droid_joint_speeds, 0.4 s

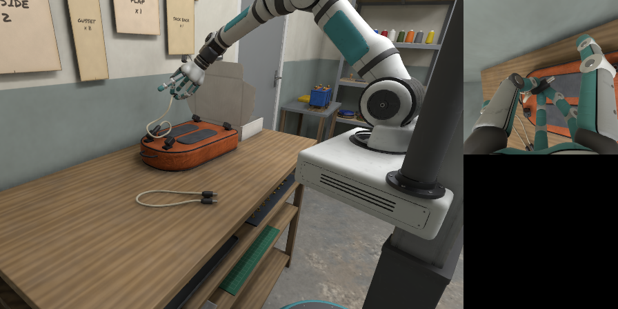R joints 0 40 77 42 42 120, 805 117 239, 43 45 -78, -68 -41 -61, 12, tips 0 -16 146, 89 -29 145, 7 11 145, -7 11 145, -100 -33 140. Torso joints 730. Base. Camera -124 715 452, 65 -65 -39, -69 -72 5

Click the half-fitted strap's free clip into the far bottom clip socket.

[0.21, 0.40, -0.28, 0.15, -0.06, 0.69, 1.00, 0.000, 0.000, 0.000, 0.000, 0.000, 0.000, 0.003, 0.000, 0.001, -0.003, -0.002, 0.000, 0.000, 0.000, 0.000, 0.000, 0.000, 0.000, 0.000]
